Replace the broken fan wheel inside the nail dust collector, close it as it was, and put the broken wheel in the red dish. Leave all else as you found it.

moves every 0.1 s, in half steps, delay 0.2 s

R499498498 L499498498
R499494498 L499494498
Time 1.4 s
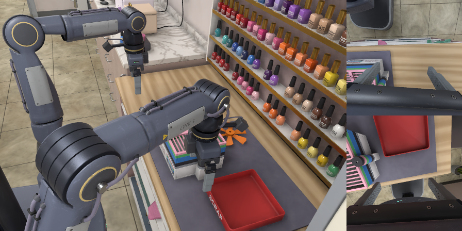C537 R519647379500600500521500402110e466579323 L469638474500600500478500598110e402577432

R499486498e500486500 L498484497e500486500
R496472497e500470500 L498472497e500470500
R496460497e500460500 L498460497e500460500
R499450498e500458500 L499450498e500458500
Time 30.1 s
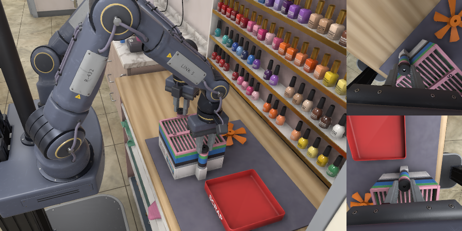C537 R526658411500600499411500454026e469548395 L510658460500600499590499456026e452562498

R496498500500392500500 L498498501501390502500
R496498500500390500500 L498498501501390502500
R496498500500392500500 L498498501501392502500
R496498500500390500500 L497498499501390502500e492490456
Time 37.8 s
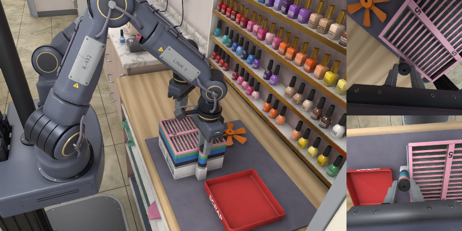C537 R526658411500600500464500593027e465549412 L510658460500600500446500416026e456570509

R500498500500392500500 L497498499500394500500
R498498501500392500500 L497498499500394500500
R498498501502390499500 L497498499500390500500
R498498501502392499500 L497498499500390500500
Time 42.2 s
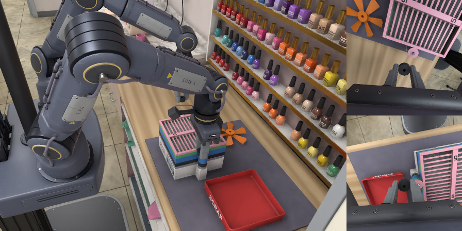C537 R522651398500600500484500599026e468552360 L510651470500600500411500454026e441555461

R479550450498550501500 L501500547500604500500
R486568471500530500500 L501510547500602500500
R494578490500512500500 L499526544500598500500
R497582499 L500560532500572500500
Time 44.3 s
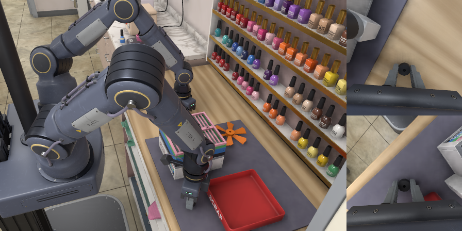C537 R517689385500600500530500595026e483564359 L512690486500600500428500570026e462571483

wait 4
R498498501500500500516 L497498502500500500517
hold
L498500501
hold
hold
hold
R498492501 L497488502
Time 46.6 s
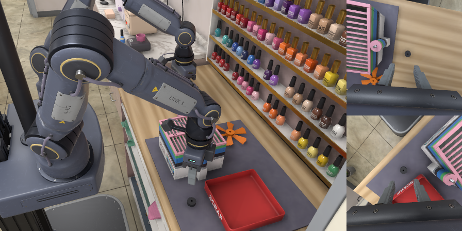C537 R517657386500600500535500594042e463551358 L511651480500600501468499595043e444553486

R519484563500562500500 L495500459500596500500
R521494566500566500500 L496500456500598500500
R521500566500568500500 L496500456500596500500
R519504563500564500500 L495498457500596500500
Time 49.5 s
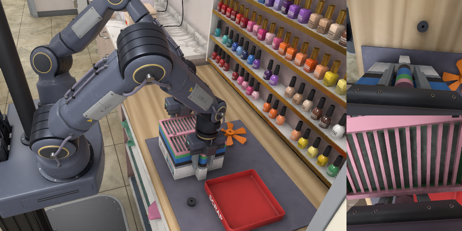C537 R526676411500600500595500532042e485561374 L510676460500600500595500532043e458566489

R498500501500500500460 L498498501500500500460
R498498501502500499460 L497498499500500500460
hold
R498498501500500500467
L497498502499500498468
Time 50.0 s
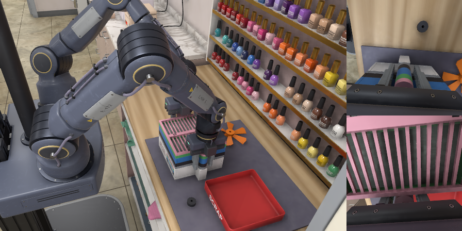C537 R526676411500600500595500532033e485561374 L510675460500600500595500532043e458566488

hold
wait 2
R498494501 L498494501
R498488501 L498490501
R498484501 L498486501
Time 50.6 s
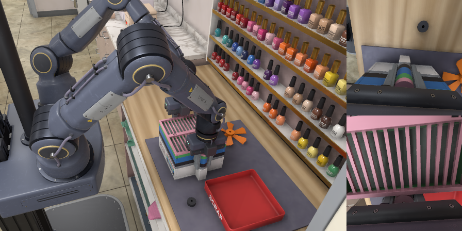C537 R526676411500600500595500533029e485561374 L510675460500600500595500532029e457566488

R497486502 L497486502
R498486501 L498486501
R497484499 L498484501
R497482499 L498484501
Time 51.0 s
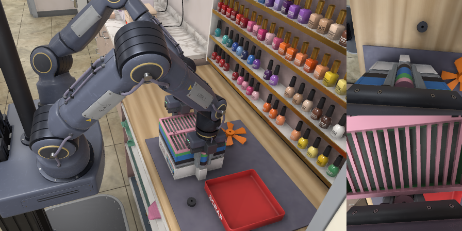C537 R526673411500600500594500533029e484560374 L510673460500600500595500532029e457565489

R497486499 L497486502
R498486501 L498488501
R498486501 L498488501
R498486501 L497486502
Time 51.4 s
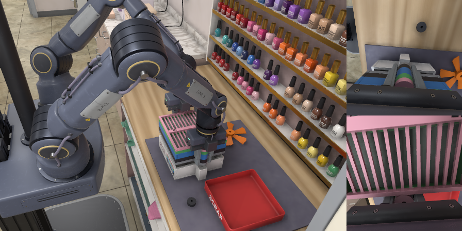C537 R526671411500600500595500533029e482559373 L510671460500600500595500532029e455564489

R498486501 L497486502
R497486499 L498486501
R497486499 L498486501
R498486501 L498486501
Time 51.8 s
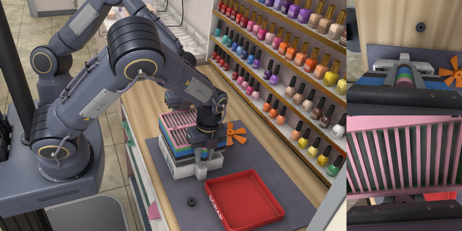C537 R526668411500600500594500533029e481558373 L510668460500600500595500532029e454563490

R498486501 L498488501
R498486501 L498488501
R497484502 L497486502
R497484502 L497486502
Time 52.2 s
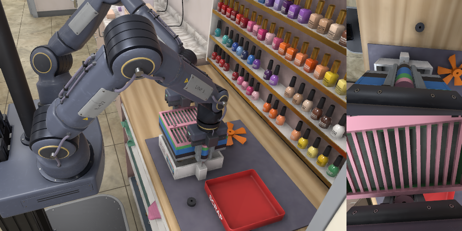C537 R527666411500600500595500533029e480557373 L510666460500600500595500532029e454562490

R497486499 L498486501
R498486501 L498486501
R498486501 L498486501
R498486501 L498486501
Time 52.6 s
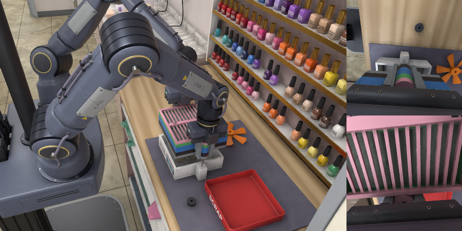C537 R526664411500600500595500532029e479556372 L510663460500600500595500532029e452561490

R497486499 L498486501
R497486499 L497486499
R497484499 L498486501
R498486501 L497486502
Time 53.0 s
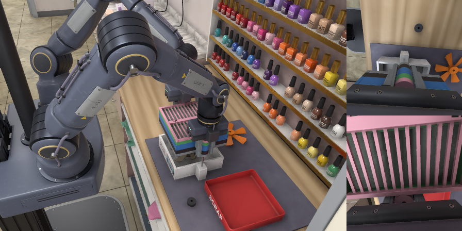C537 R526661411500600500595500532029e477555372 L510661460500600500595500532029e451560491

R497486502 L497486502
R497486499 L498486501
R497486499 L498486501
R498486501 L497486502
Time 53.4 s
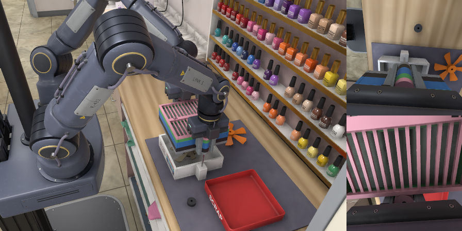C537 R526659411500600500595500533029e476554371 L510659460500600500595500532029e450559491

R498486501 L497486502
R498486501 L498486501
R497486499 L498488501
hold
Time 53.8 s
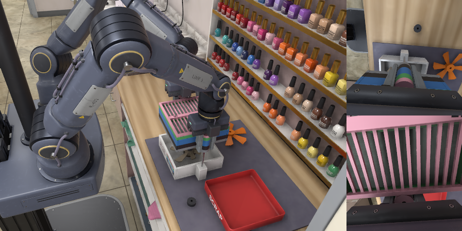C537 R527656411500600500595500533029e475554371 L510656460500600500595500532029e449558491

L497496502
hold
hold
R497470502 L497470504
R494444510 L494444510e476480502
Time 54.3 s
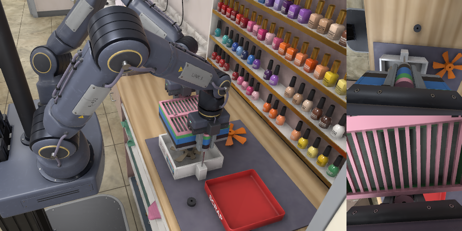C537 R526655411500600500595500533029e474553371 L510655460500600500595500532029e449558491

R478438539 L478438539
R464450571 L464450571
R456470593 L456470593
R453488600 L453488601
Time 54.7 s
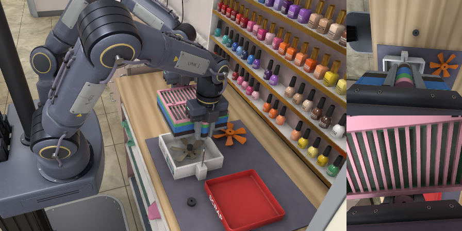C537 R524645416500600500595500533029e471551371 L507645465500600500595500532029e444554493

R450498603 L450498603
R449498602 L450498603
R449498602 L449498602
R452498602 L450498603
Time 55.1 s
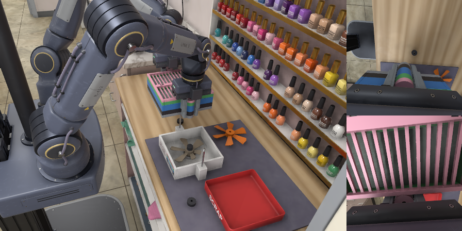C537 R514643438500600499595500532029e472550380 L497643487501600499595500532029e431548505

R450498603 L450498603
R450498603 L451498605
R450498603 L450498603
R452502602 L452500602
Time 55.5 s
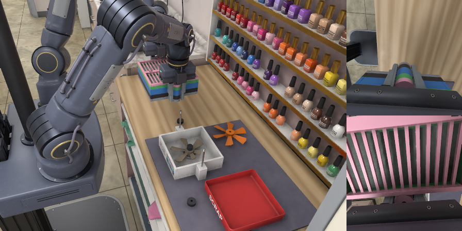C537 R503643461500600499595500532029e475552393 L487643510501600499595499532029e419546513

R453520597 L453518597
R456542586 L457540588
R470572560 L470572560
R484596532 L484596532
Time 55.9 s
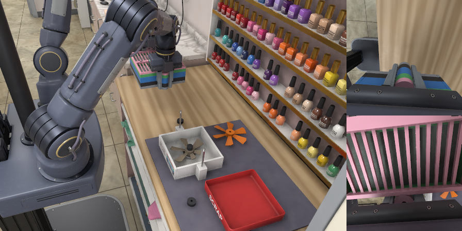C537 R493646483500600499595501532029e476556410 L477646531501600499595499532029e411546518

R496606509 L494604510
R498604501 L497602499
R498582497 L498580497
R498556497 L498554497
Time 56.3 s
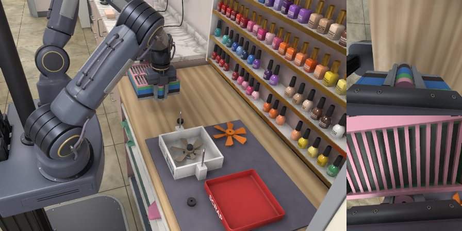C537 R490667489499600499595501532029e479565423 L474667538501600499595499532029e418551524

R498528497 L498526497
hold
L499496498
hold
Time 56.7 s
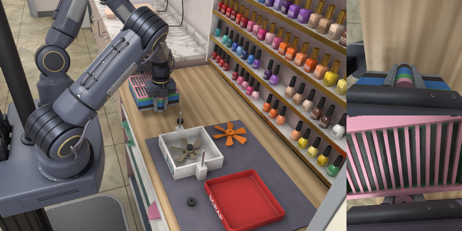C537 R490678489500600500595501532029e482570428 L473678538501600500595499532029e426557527

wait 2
R499512498 L499512498
R499528498 L499528498
R499536498 L499536498
R499534498 L499534498
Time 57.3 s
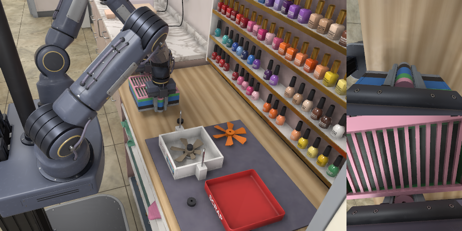C537 R490679489500600500595501532029e482571428 L473679538501600500595499532029e427557527

R498530497 L498530497
R500526496 L501526497
R501522497 L501520497
R499516498 L499516498
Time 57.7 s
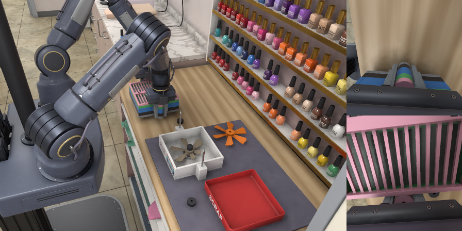C537 R490687489499600500595501532029e483575431 L474687538501600500595499532029e432562529

R498506497
hold
R499498498
hold
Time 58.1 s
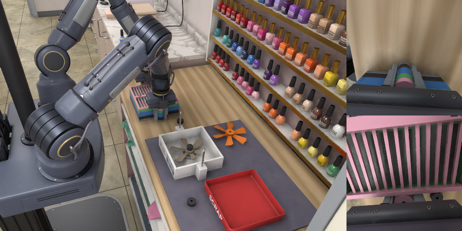C537 R490691489499600500595500532029e484577433 L474690538501600500595499532029e435564530

R499500498500498500514 L499502498500498500514
hold
hold
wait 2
L498496497
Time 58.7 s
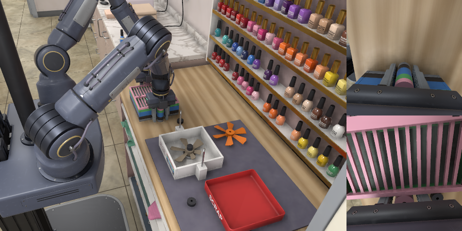C537 R490691489499600500595501533043e484578433 L474691538501600500595499532043e435564530

R498494497 L498492497
R499472498e502490487 L498472497
R499444498e496474477 L499446498
R499414498e489458467 L499418498
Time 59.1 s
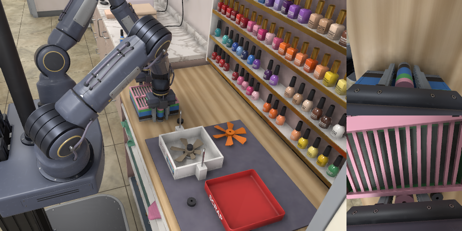C537 R490690489499600500594501533043e484577433 L474690538500600500595500533043e435564530

R498396497e483450461 L499398498
R500388496500502500500e481450458 L500390496
R500392488500504500500e482454455 L502392492500502500500
R506404462504516500500 L510396474500508500500
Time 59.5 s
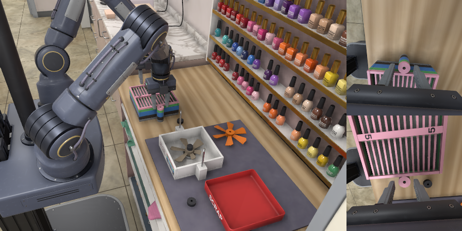C537 R490671489500600500595500532043e482569426 L474672538501600500595499533043e425555526

R512426431508530502500 L518410454499514503500
R516458406513540502500 L530440426499520503500
R520486397514544501500 L538472408500526500500
R522498392514548501500 L542490399500530500500
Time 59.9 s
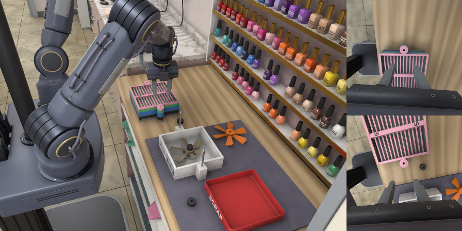C537 R492652479499600505599500517043e478557412 L477651531500600500597500525043e414548520

R523498389514550501500 L545496395500530500500e544502476
R523498389515548498500 L545500395500530500500e549506473
R522498392514548497500 L542500399500530500500e549508473
R522498392513548495500 L541498401499530498500
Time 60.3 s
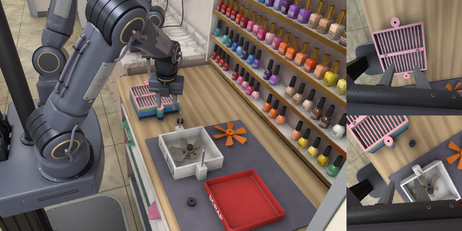C537 R497652455503599516598500481043e471549390 L486649509500600500600500504043e419547516

R523502393514546492500 L542498399499530498500
R525518401520544487500 L542500399500528500500
R527536416530540481500 L541500401500528500500
R521554452536524473500 L535500412499526498500
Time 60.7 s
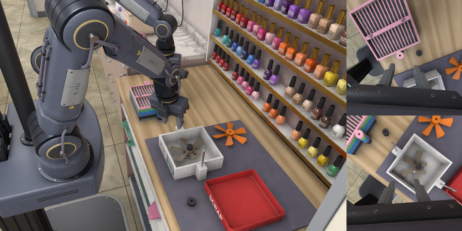C537 R503653432515596525585500448043e459544373 L496649487500600500598500481043e430550509

R515564485535510469500 L532500422499524498500
R509562504535504469500 L533498424498524501500
R507550508531502474500e602558503 L538498412498526501500
R504536507521500479500 L540500402499528498500
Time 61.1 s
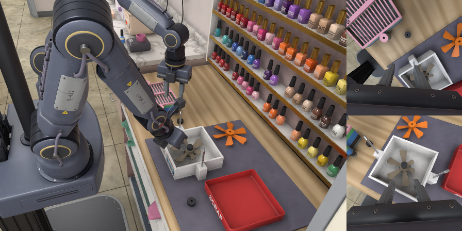C537 R507665423538581544575500434043e461546369 L504649468500600500593500462043e441554501

R500516504512500489500 L539500398499530498500
R499500503 L538506408499528498500
L534528417499524498500
R499498503 L527554437500518500500
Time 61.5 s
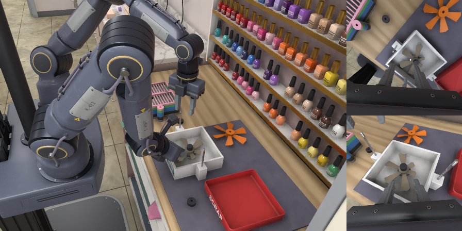C537 R508672424547569554575501434043e478556369 L513649447500600500582500443043e452560490

L514580467500510500500
L502586492
L497572504499500498500
L497544504
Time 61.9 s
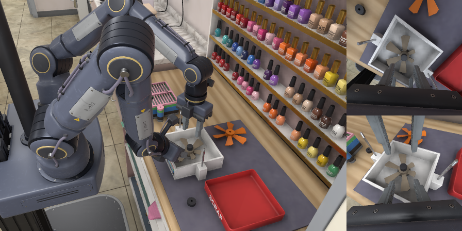C537 R508672424547569554575501434043e478556369 L518663435499600500575501434043e462571480

L497520502
hold
hold
hold
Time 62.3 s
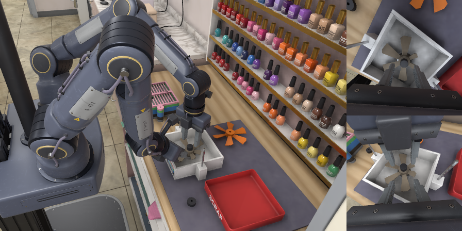C537 R508672424547569554575501434043e478556369 L518671435500600500575500434043e465575479

hold
R508516510499500498460 L498512501500500500491
R514532517499500498460 L498526501
R513534516500500500460 L499530503
R505526509500500500467 L498524501
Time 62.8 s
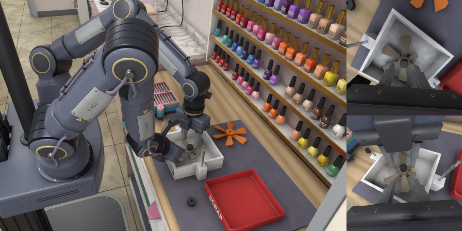C537 R509674425548569554575500434040e480558370 L518673435500600500575500434043e465576479

R500522504 L497520499
R500518504 L498516501
R499510503
R499504503 L497502502
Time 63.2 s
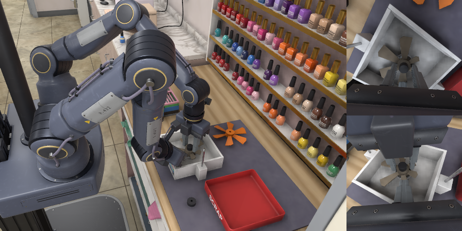C537 R511680427547569554575500434000e488564373 L518679435500600500575500434034e467579478

hold
hold
hold
hold
